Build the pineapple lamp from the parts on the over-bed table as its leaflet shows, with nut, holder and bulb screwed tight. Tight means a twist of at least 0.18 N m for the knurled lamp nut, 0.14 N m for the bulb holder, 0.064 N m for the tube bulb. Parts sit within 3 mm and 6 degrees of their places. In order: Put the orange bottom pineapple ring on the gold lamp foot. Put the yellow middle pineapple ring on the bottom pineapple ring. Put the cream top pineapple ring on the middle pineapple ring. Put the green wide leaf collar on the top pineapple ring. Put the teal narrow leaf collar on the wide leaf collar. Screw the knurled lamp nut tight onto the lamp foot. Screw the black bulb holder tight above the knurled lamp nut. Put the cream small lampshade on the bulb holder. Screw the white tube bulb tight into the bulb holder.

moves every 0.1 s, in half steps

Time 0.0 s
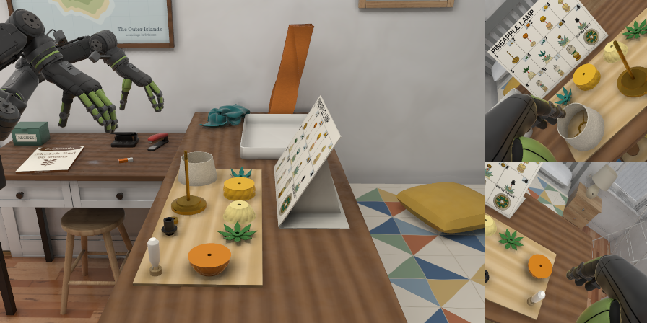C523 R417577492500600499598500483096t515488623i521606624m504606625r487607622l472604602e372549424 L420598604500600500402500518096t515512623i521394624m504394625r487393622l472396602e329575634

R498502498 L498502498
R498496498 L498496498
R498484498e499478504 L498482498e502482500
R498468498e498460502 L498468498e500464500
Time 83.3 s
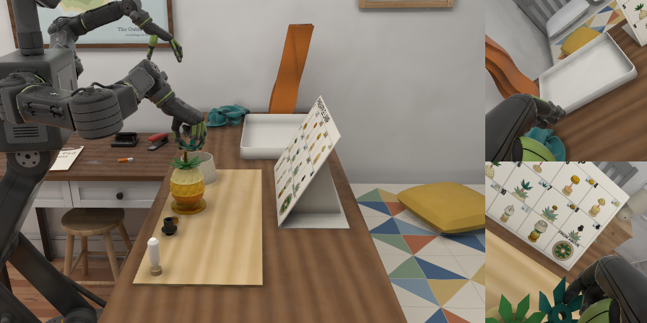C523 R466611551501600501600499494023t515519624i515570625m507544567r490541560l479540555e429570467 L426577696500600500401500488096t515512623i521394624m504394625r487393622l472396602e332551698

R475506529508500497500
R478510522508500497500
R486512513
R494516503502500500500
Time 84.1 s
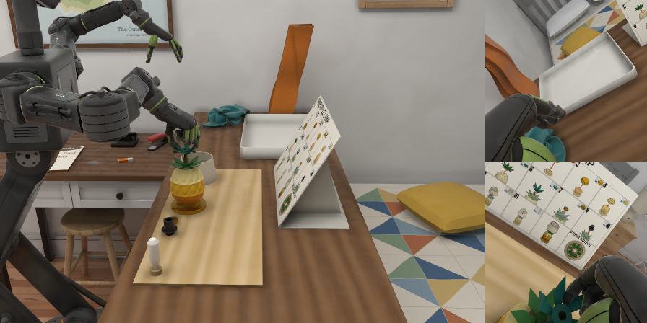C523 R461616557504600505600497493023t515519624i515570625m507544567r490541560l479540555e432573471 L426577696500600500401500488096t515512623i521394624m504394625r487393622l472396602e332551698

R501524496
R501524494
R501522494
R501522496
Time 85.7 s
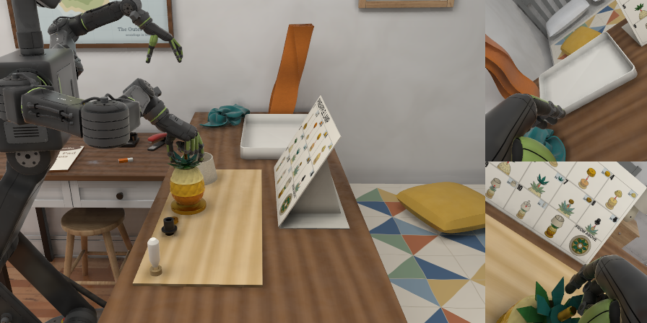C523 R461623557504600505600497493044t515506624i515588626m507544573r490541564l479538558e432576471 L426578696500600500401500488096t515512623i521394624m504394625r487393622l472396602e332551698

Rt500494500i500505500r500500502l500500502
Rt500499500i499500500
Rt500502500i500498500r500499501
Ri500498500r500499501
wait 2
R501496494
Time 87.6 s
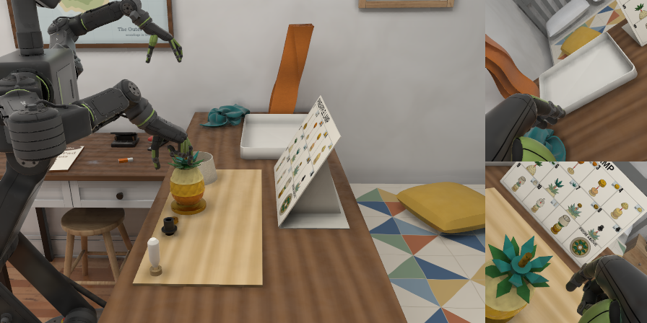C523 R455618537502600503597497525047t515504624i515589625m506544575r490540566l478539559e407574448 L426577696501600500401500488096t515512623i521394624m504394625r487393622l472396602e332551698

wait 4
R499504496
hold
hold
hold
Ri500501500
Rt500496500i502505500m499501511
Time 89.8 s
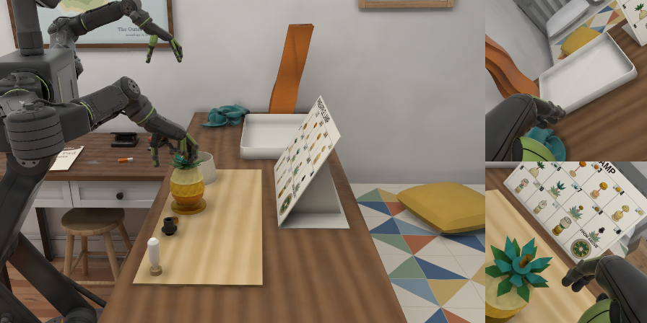C523 R455616537501600503596498528071t515506625i524591625m506593625r490540566l478539559e406573448 L426577696500600500401500488096t515512623i521394624m504394625r487393622l472396602e332551698

R491520485498480500500t500512500i500488500m500488500
R489552482498478502500t500508500i500487500m500488500
R491584483498478502500t500505500i500490500m500489500
R494608487498482500500t500503500i500495500m500495500
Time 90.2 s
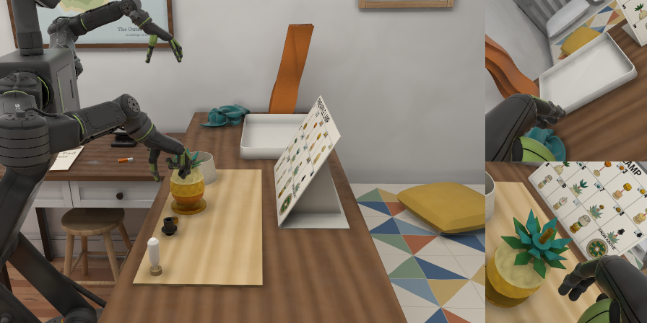C523 R453629534501600501590499543047t515515625i524577625m506578625r490540566l478539559e401576445 L426577696501600500401500488096t515512623i521394624m504394625r487393622l472396602e332551698

R494610489500486500500i500497500m500495500
R494600491500488500500t500503500i500499500m500498500
R497578492500492500500t500505499i500496499m500496499r500500499e548528528
R497550494500496500500t500500499i500499500m500499500r499500500e550518530
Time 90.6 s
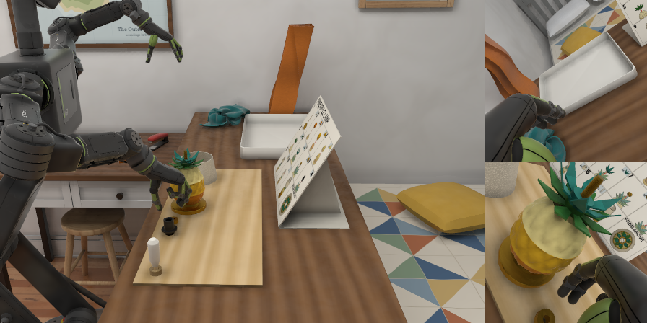C523 R451648533501600500587499549040t515519624i524574625m506574625r490540566l478539559e401582445 L426577696501600500401501488096t515512623i521394624m504394625r487393622l472396602e332552698

R499526494500498500500t500500499e543514523
Rt500499500i500502500r500500501
Ri500501500m500501500
R501504496
hold
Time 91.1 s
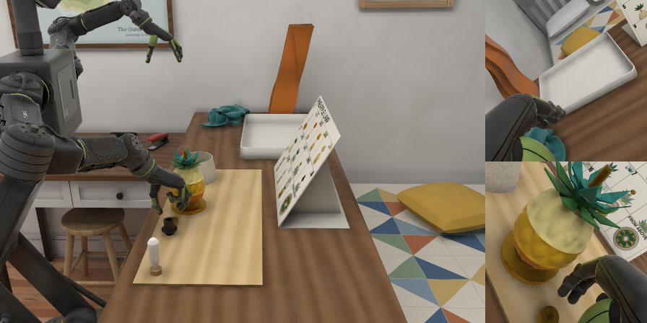C523 R451649533501600500587499550041t515519624i524575625m506575625r490540566l478539560e401582445 L426577696500600500401500488096t515512623i521394624m504394625r487393622l472396602e332552699

R502508498
R502512498
R504520497
R506532499
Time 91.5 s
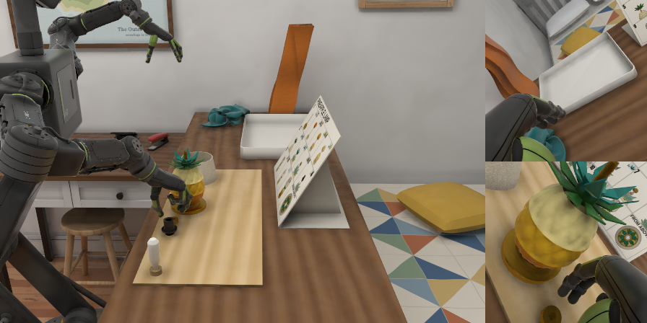C523 R452652533501600500587499550041t515519624i524575625m506576625r490540566l478539560e402583446 L426577696501600500401500488096t515512623i521394624m504394625r487393622l472396602e332552698

R504538499
R502536498
R501530496
R501520496
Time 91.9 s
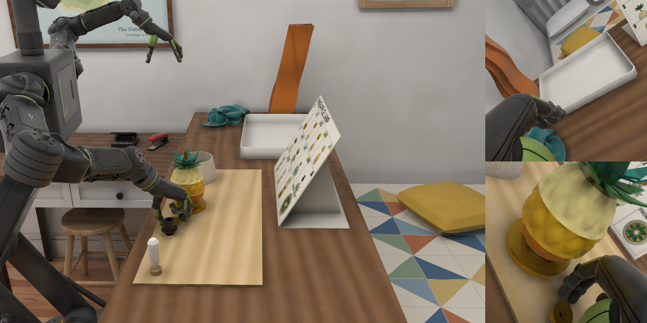C523 R452658533501600501587499550042t515518624i524575625m506575625r490540566l478539560e404586447 L426577696500600500401500488096t515512623i521394624m504394625r487393622l472396602e332552698

hold
R499510496
Rt500500501
hold
Rt501500501
R499508494t501511500i500489500m500488500
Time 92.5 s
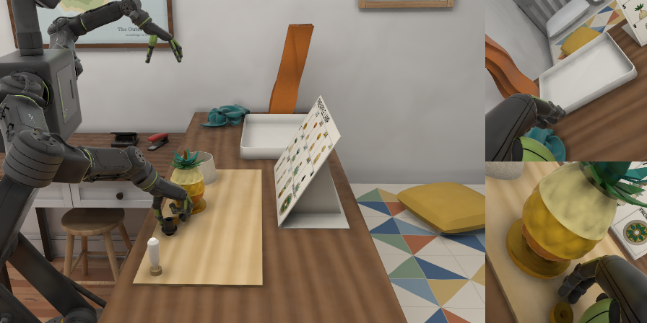C523 R452658534501600500587499550042t514518625i524575625m506576625r490540566l478539560e404586447 L426577696501600500401501488096t515512623i521394624m504394625r487393622l472396602e332552698

R499506494t501512500
R499504494t501513500i500488500m500488500
Rt501505499i500501500m500501500r500500499
Rt501510497i500497499m500497498r500500498l501501498
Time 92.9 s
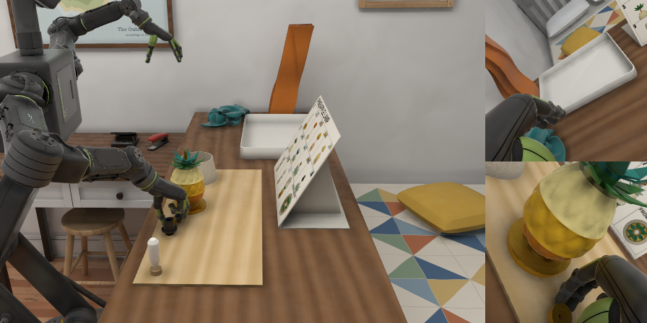C523 R452658533500600500587499550023t515526625i524565626m506565626r490540566l478539560e404586447 L426577696501600500401501488096t515512623i521394624m504394625r487393622l472396602e332552698

Rt501516495i499494498m500494497r500500497
Rt501518495i499491498m500492497r500500497l501501497
Rt501516496r500500497
Rr500500497l500500498
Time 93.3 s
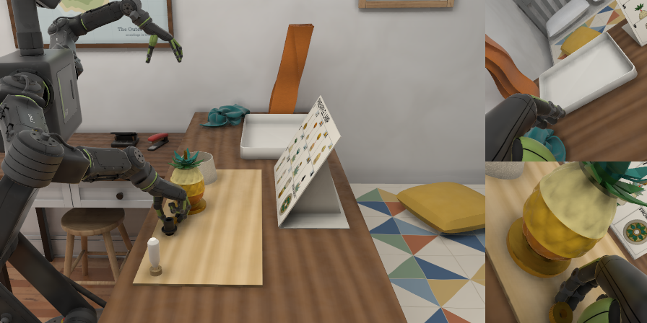C523 R452658533501600500587499550020t515529624i524565625m506565625r490540563l479540557e403586447 L426577696500600500401500488096t515512623i521394624m504394625r487393622l472396602e332552698

Rm500492497r500500497l500500498
Rr500500497l500500498
R502500498
R502494498r500501497l500501498
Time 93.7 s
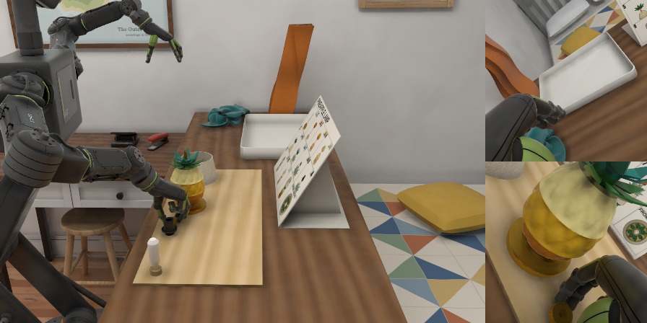C523 R452658533501600500587499550020t515529624i524565625m507565625r490540560l479540554e403586447 L426577696500600500401500488096t515512623i521394624m504394625r487393622l472396602e332552699

R501480496
R501460496
R500436498t502516495r500501498l500501498
R499416496
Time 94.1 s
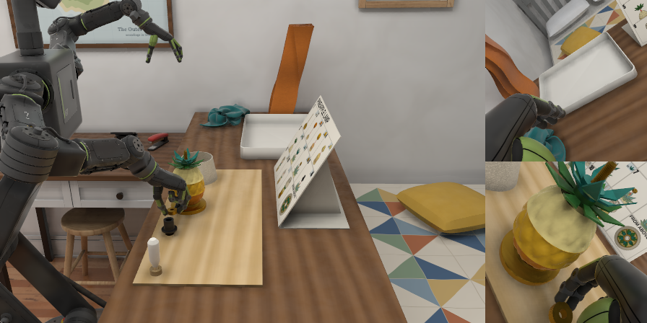C523 R452649533501600501587499549020t515529624i524565625m507565625r490541557l478541552e402583446 L426577696500600500401500488096t515512623i521394624m504394625r487393622l472396602e332552699

R501406496
R502400498500498502500r499501499
R505398505500494502500e555462527
R510400512500490502500
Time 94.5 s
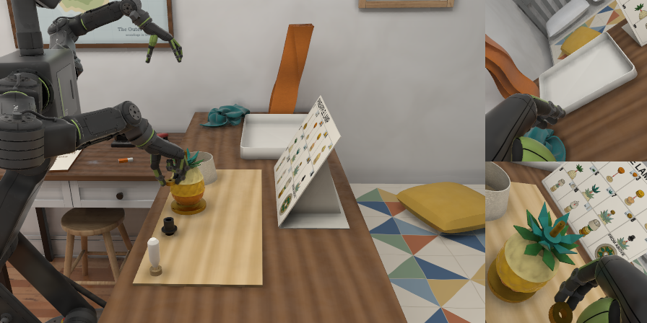C523 R452627534501600501586499551020t515529624i524565625m507565625r490542556l478542551e400576444 L426577696500600500401500488096t515512623i521394624m504394625r487393622l472396602e332552699

R517414525500484502500
R523432541500476502500
R529456548500472502500
R529480548500474500500
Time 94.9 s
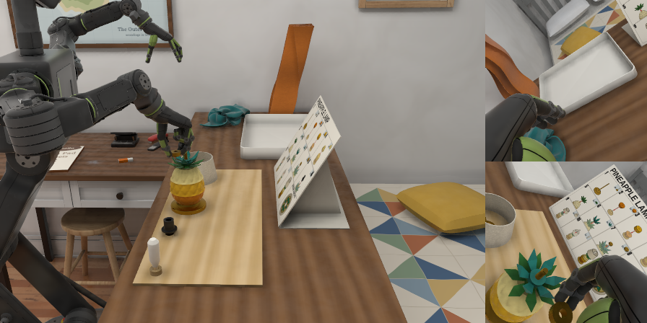C523 R457611543501600500577500564020t515529624i524565625m507565625r490542556l478542551e408571449 L426577696500600500401500488096t515512623i521394624m504394625r487393622l472396602e332552699

R521498537500480500500
R514506522500486500500
R508508509502492500500
hold
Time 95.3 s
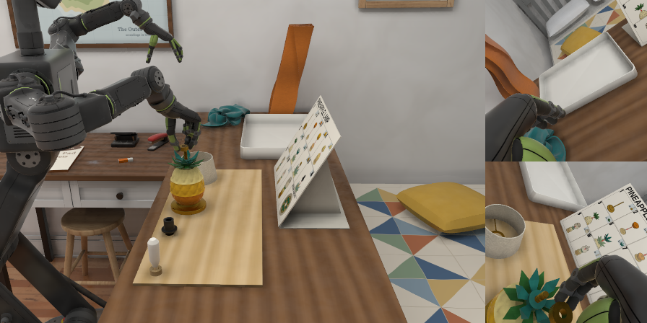C523 R460611549501600500569500572020t515529624i524565625m507565625r490542556l478542551e415571453 L426578696500600500401500488096t515512623i521394624m504394625r487393622l472396602e332552699

hold
hold
hold
R501502506
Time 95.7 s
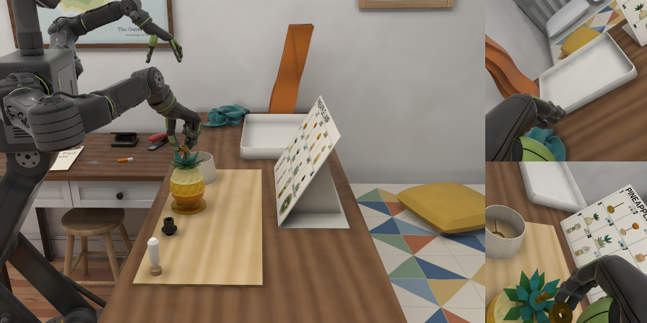C523 R460611549501600500569499572020t515529624i524565625m507565625r490542556l478542551e415571453 L426577696500600500401500488096t515512623i521394624m504394625r487393622l472396602e332552699

R501504518i498491497r500501500
R503504526
R503506528502500502500
R501508520
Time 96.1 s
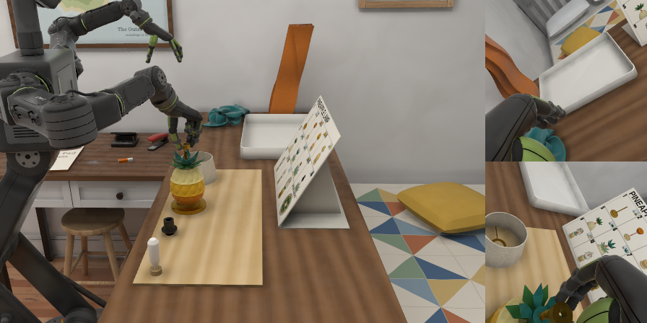C523 R461612556500600501569499572020t515529624i523565625m507565625r490543556l478542551e419571457 L426578696500600500401500488096t515512623i521394624m504394625r487393622l472396602e332552699

R499512508
R500518498
R499522496
R501524494
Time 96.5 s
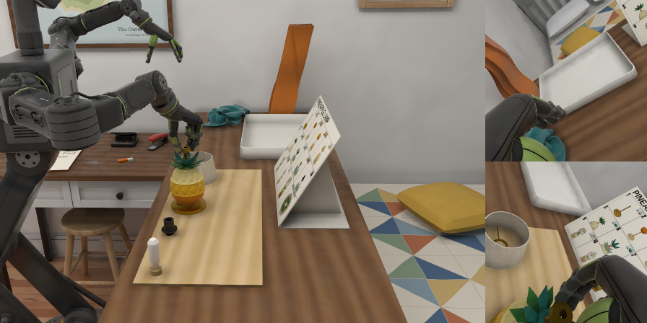C523 R461615557500600501569499572020t515529624i523565625m507564625r490543556l478542551e421572458 L426577696500600500401500488096t515512623i521394624m504394625r487393622l472396602e332552698

R501524496
R501522496m499493498
R501520496
R501516494
